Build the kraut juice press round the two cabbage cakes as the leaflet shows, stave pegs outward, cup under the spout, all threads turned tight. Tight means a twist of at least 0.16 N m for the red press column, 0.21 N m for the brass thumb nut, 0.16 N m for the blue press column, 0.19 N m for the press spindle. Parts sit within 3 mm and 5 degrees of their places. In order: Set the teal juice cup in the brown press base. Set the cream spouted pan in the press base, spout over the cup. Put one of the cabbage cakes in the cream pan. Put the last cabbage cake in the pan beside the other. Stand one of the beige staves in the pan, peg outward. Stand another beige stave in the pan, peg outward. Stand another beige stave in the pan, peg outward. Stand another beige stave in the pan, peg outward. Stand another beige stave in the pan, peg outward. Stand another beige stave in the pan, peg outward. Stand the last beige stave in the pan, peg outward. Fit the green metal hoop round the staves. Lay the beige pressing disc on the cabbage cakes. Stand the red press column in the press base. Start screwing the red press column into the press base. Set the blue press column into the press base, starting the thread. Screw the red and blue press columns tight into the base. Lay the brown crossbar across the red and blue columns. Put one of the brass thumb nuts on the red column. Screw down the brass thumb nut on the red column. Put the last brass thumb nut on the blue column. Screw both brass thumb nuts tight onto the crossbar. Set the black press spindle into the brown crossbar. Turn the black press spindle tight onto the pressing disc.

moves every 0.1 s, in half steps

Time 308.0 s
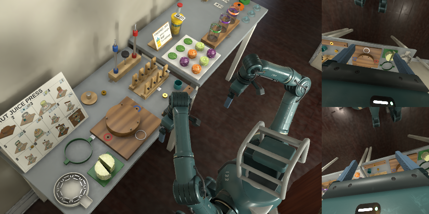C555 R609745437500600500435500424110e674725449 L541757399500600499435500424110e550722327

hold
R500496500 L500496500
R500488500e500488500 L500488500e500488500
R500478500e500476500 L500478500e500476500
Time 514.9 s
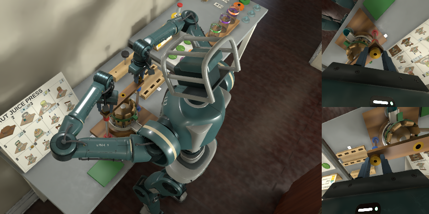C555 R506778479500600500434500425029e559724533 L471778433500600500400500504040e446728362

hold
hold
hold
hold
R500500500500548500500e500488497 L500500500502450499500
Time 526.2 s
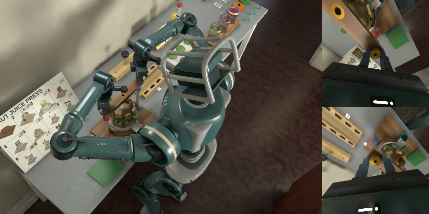C555 R506778479499600500527500404040e559728534 L471779433500600500502500400027e447724361

R500500500502430499500e500502500 L500500500500620503500e497506500
R500500500502484499500 L500500500500620503500
R500500500500546500500 L500500500500620503500
R500500500500594500500 L498500501500620503500e498508501
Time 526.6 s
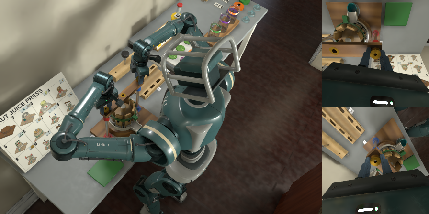C555 R506778479500600500543500410029e559728534 L471779433500600500424500435027e447726361

R500500500500616500500 L497500500500620503500
R500500500500620503500e503482498 L499500498500612503513
R500500500500620503500 L500500500500572503500
R500500500501620502500 L500500500500518503500
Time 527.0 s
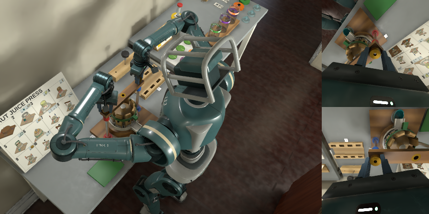C555 R506778479500600500450500413029e559725533 L471779433500600500400500504040e446728361

R500500500500620500500 L500500500500454500500
R500500500500620503500e503482498 L500500500500406500500e502490499
R500500500500620503500 L500500500500384500500
R500500500500622503500 L500500500502380499500
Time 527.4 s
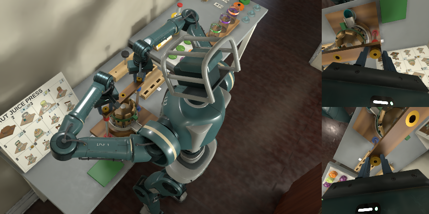C555 R506778479500600500401500483029e559722533 L471779433500600500419500441040e447726362

R500500500498622501500e502482496 L500500500502380499500e503488498
R500500500500620503500 L500500500502380499500
R500500500500620503500 L501500502502380499500
R500500500501620502500e504480495 L500500500500378497500e503486500
